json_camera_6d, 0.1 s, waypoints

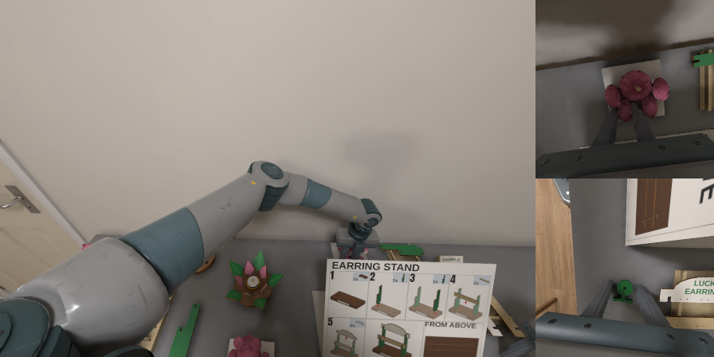R 659 508 542, 0 80 59, 16 -59 79, 55. L 297 313 774, 1 80 60, 100 2 -4, 29. Base. Camera 747, 0 -80 -60
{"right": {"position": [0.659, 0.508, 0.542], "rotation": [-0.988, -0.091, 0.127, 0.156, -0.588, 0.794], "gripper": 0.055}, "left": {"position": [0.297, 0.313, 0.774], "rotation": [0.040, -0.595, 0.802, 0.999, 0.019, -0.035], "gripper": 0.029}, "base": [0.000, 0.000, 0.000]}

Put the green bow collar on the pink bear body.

{"right": {"position": [0.659, 0.508, 0.542], "rotation": [-0.989, -0.084, 0.125, 0.150, -0.588, 0.795], "gripper": 0.000}, "left": {"position": [0.297, 0.313, 0.774], "rotation": [0.031, -0.603, 0.797, 1.000, 0.014, -0.028], "gripper": 0.000}, "base": [0.000, 0.000, 0.000]}
